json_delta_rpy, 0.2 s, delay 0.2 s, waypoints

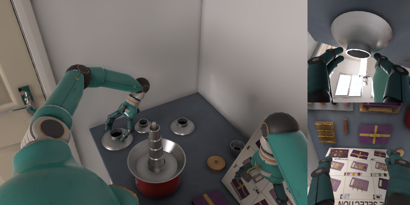R 493 -119 246, 0 0 -100, 0 100 0, 126, tips 0 -75 146, 12 74 147, -12 74 147. L 325 509 44, -67 -12 -74, 28 -95 -11, 73, tips 0 46 146, 12 -45 147, -12 -45 147. Base. Camera 48 -389 924, 37 70 -62, 86 -50 -5

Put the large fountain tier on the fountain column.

{"right": {"position": {"x": 0.0, "y": -0.1, "z": 0.1}}, "left": {"position": {"x": 0.0, "y": 0.2, "z": -2.4}, "rotation": {"roll": 0.1, "pitch": -0.1, "yaw": 0.0}, "grip": 0.45, "thumb": {"thumb_x": 0.0, "thumb_y": -10.0, "thumb_z": 0.0}, "index": {"index_x": 0.0, "index_y": 10.0, "index_z": 0.0}, "middle": {"middle_x": 0.0, "middle_y": 10.5, "middle_z": 0.0}}, "base": {"forward": 0.1, "left": -0.1, "turn_left": 0.0}}
